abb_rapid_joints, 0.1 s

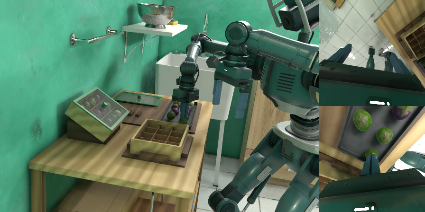R joints 101 70 -115 128 -96 76 -43, 340 -280 820, -1 0 -100, -98 -19 1, 2. L joints 111 44 -93 92 -74 101 -131, 476 223 1030, 0 0 -100, 0 -100 0, 110. Torso joints 314. Base. Camera 1053 1034 1318, -39 -87 -30, -92 38 9
T_ROB_R: MoveAbsJ [100.9,70.3,-115.3,128.2,-96.0,76.5,-43.2], vmax, fine, tool0;
T_ROB_R: g_MoveTo 2.4;
T_ROB_L: MoveAbsJ [111.3,44.4,-92.8,92.3,-74.2,101.4,-130.9], vmax, fine, tool0;
T_ROB_L: g_MoveTo 110.0;
Set_torso [314.0];
Set_base [0.0,0.0,0.0];

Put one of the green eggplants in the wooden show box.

T_ROB_R: g_MoveTo 0.0;
